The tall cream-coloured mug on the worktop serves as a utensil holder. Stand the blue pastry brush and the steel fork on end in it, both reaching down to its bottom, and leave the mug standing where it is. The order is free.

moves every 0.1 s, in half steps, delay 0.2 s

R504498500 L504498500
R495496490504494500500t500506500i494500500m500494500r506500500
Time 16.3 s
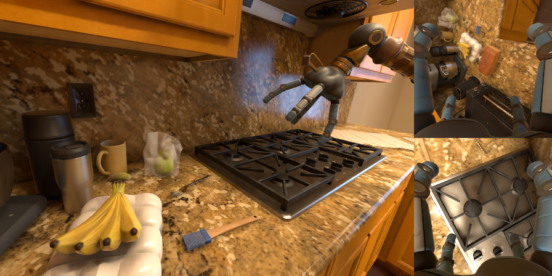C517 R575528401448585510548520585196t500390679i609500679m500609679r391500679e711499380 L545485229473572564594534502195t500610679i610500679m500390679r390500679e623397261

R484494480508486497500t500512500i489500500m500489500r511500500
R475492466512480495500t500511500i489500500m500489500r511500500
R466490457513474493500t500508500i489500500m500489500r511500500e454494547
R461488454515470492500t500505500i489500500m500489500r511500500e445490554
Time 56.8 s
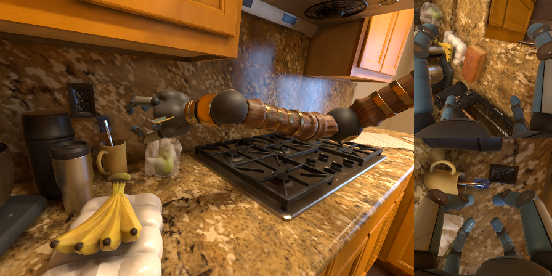C517 R455531386415521549519426565055t500463679i537500679m500537679r463500678e611529392 L545522229473572564594533502195t500610679i610500679m500390679r390500679e623434261

hold
hold
hold
hold
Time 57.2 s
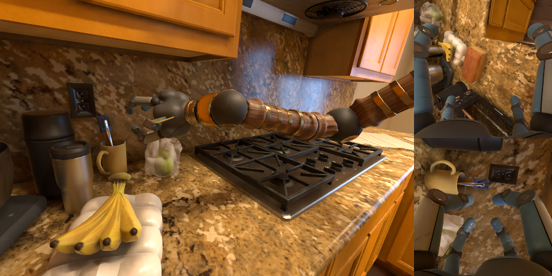C517 R455531386415521549519426565055t500463679i537500679m500537679r463500678e611529392 L545522229473572564594533502195t500610679i610500679m500390679r390500679e623434261

done
